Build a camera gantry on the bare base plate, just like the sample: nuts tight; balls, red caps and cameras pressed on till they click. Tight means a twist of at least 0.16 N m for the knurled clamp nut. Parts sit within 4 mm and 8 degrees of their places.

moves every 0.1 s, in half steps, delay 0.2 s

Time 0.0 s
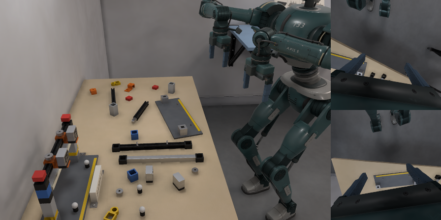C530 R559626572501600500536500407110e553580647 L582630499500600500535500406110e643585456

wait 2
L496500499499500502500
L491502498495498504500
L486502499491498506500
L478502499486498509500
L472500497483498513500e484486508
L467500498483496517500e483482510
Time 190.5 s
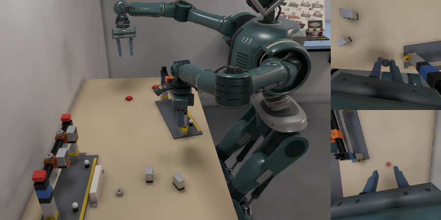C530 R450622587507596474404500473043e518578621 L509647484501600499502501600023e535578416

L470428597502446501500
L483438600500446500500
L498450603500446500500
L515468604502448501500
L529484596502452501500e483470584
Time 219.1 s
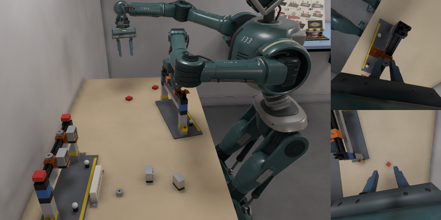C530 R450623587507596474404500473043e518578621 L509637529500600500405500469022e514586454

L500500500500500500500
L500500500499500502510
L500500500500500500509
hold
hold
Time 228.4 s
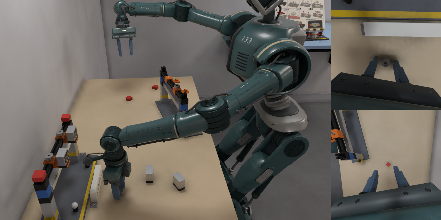C530 R450623587507596474404500473043e518578621 L458683425501600500517500599041e529606422

L500500500
hold
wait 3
L500490500
L500480503
L505466516500494500500
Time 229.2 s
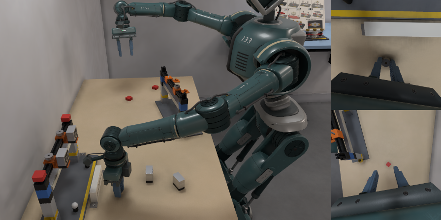C530 R450623587507596474404500473043e518578621 L458683424501600500517500599023e529605422

L512456534500488500500
L520452560500480500500
L529450586500472500500
L533452607500468500500
L537456615501464498500
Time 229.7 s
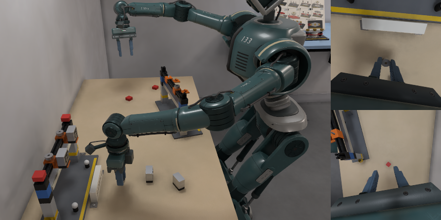C530 R450623587507596474404500473043e518578621 L462672434501600499506501600023e532599417

L538456620503462500500
Re500500500 L538456620501462498500e482474521
L538456620501462498500
L538456620501462498500
L538456620500462500500
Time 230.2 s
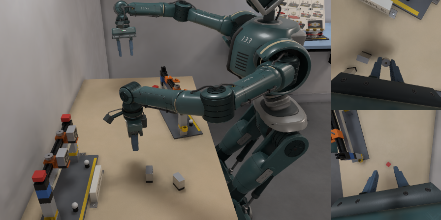C530 R450623587507596474404500473043e518578621 L472660465500600499472501596023e529592421

L539456619500462500500
L536456619500462500500
L538456617501462498500
L539456619503462500500
L539456619502462501500e472472581
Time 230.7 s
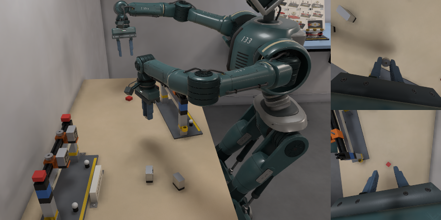C530 R450623587507596474404500473043e518578621 L482648497500600499440501580023e520587436

L538458617500462500500e475466594
L536456619500462500500
L538456617500462500500
L538456617502462501500
L537462612503464500500
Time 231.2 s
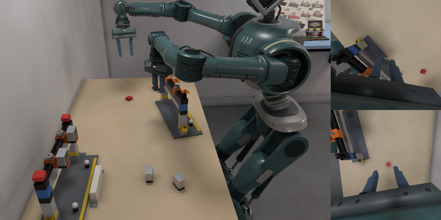C530 R450623587507596474404500473043e518578621 L492636529500600499416501555023e514579461

L532470601501466498500
L526486579500474500500
L517502555502484501500
L509512529502492501500
L503514510
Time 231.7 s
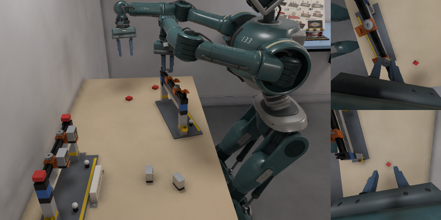C530 R450623587507596474404500473043e518578621 L500629555500600499404500528023e516575484

L499508502
hold
hold
hold
hold
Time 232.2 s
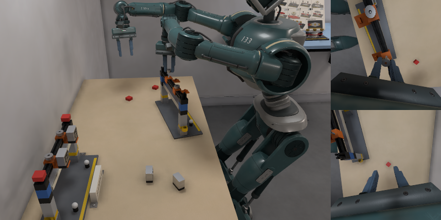C530 R450623587507596474404500473043e518578621 L501631558500600499403500526023e516576485

L500504500500498500500
L498508499
L497510498500498500500
L497510498500496500500
L497512498
L498512499
L500512500
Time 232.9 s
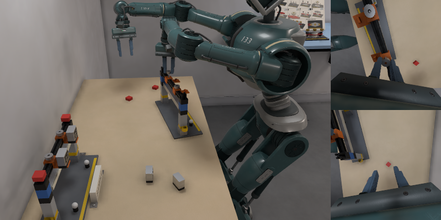C530 R450623587507596474404500473043e518578621 L500633557499600499403500523023e516578484

L500510500
L500510500
L500510500
L500510500
L500500500
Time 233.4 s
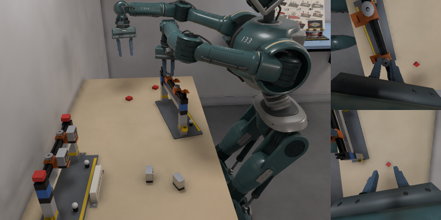C530 R450623587507596474404500473043e518578621 L500636557500600499403500523023e516579484

hold
hold
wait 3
L500500500500548500500
L502500501500598500500
L502500501500616500500
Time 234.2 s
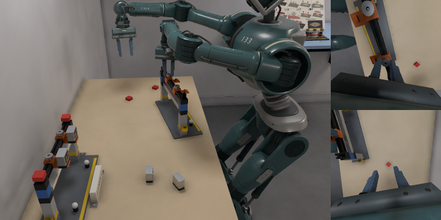C530 R450623587507596474404500473043e518578621 L500636557500600499404500527023e516579484

L502500501500616500500
L502500501501618498500
L502500501501618498500
L500500500500618500500
L500500500500618500500
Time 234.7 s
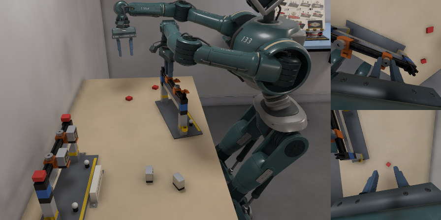C530 R450623587507596474404500473043e518578621 L501636557501600500478501598023e515582484

L500500500500618500500
L500500500501618498500
L501500498501618498500
L501500498500618500500
L500500500500618500500
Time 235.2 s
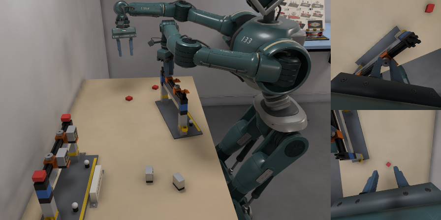C530 R450623587507596474404500473043e518578621 L501636557501600499577500564023e515583485

L500500500501618498500
L500500500501618498500
L500500500500618500500
L500500500500618500500
L500500500500618500500
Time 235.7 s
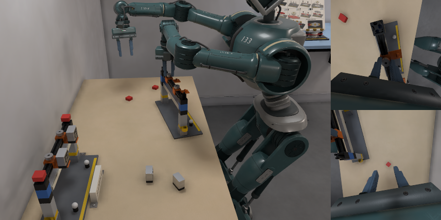C530 R450623587507596474404500473043e518578621 L501636557501600499592499460023e515585485

L500500500498618499500
L500500500498618499500
L500500500498618499500
L500500500498618499500
L500500500498618499500
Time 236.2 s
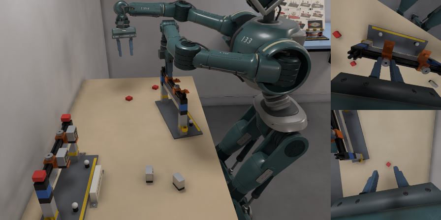C530 R450623587507596474404500473043e518578621 L501636557500600498506498400023e515585485

L500500500498618499500
L500500500501618498500
L500500500501610498500
L500500500500570500500
L502500501500526500500
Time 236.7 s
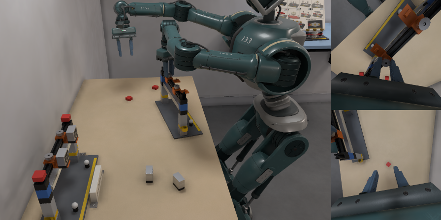C530 R450623587507596474404500473043e518578621 L501636557500600499414499448023e515586485

hold
hold
L500500500500500500510
L500500500500500500508
hold
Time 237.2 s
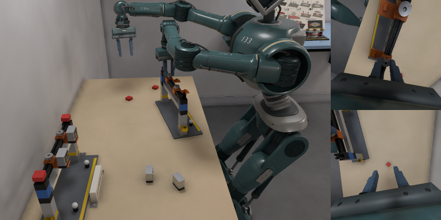C530 R450623587507596474404500473043e518578621 L501636557500600499405499468025e515586485

hold
L500500500500492500500
L500500500500450500500
L500500500500406500500
L500500500500384500500
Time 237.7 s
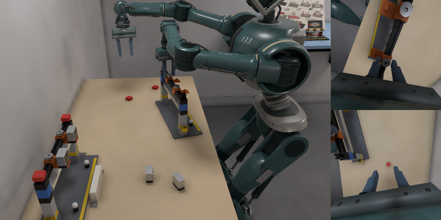C530 R450623587507596474404500473043e518578621 L501636557500600499412499453031e515586485

L500502500502380501500
L500500500502380501500
L500500500500380500500
L500500500501380498500
L500500500501380498500e500502497
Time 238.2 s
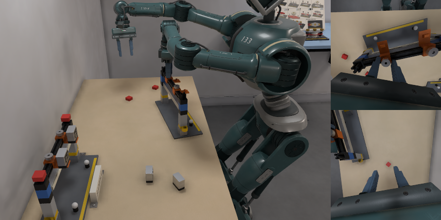C530 R450623587507596474404500473043e518578621 L501636557500600499501499400031e515585485

L500500500500380500500
L500500500500380500500
L500498500500380500500
L500500500500380500500
L500500500500380500500
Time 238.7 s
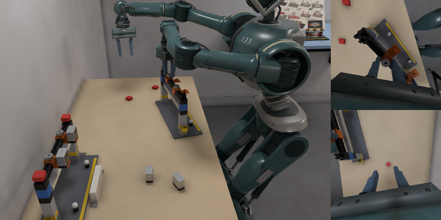C530 R450623587507596474404500473043e518578621 L501636557500600499591499458031e515585484

L500500500500378500500
L500500500500378500500e500502497
L500500500500380500500
L500500500500380500500
L500500500500380500500
